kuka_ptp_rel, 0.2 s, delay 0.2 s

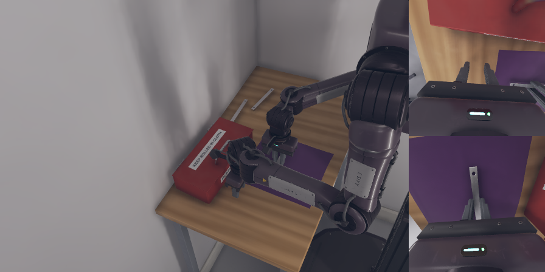R joints 6 7 -38 80 -45 -77 -7, 356 -11 21, 0 0 -100, 100 -1 0, 14. L joints -6 9 -9 93 -31 -78 42, 419 173 49, 11 0 -99, -1 -100 0, 34. Torso joints 945. Base. Camera 29 834 1130, 41 -55 -73, -86 -49 -11

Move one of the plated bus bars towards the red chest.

R: PTP_REL {A1 0.03, A2 -0.03, A3 -0.09, A4 -0.12, A5 0.07, A6 0.05, A7 -0.01}
R: GRIP(28.0)
